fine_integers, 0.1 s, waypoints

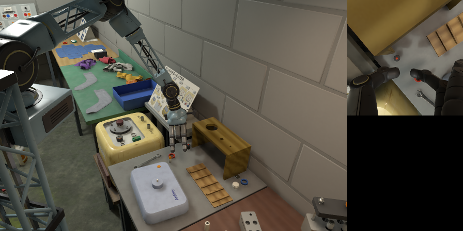R 608 -452 83, -5 -27 -96, -100 -3 6, 23, tips 0 -25 158, 30 122 159, 0 22 160, -30 125 157. Camera -456 -644 878, 83 19 -52, 23 -97 0
60792,-45198,8332,20908,-20076,2196,2300,0,-2455,15817,3035,12247,15901,0,2175,16038,-3034,12473,15693

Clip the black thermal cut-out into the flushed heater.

62334,-46820,7277,19892,-20314,2801,2309,0,-2394,15729,3034,12577,15579,0,2184,16030,-3034,12507,15716
